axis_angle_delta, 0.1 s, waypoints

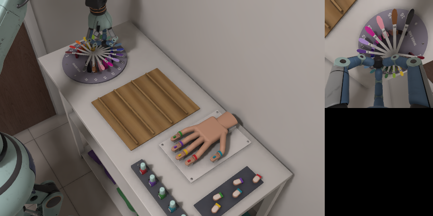R 510 271 907, 2 0 -100, -43 90 0, 22, tips 0 -20 132, 16 9 133, -16 9 133. Base. Camera 70 -758 1829, 37 52 -77, 82 -57 0

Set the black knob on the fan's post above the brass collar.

position: -3.4 4.4 0.0; rotation: 0.01 0.09 1.00 8.0; gripper: 0.7; thumb: 0.0 0.3 -0.2; index: -0.3 -0.2 -0.2; middle: 0.4 -0.3 -0.2
base: 0.0 0.0 0.0
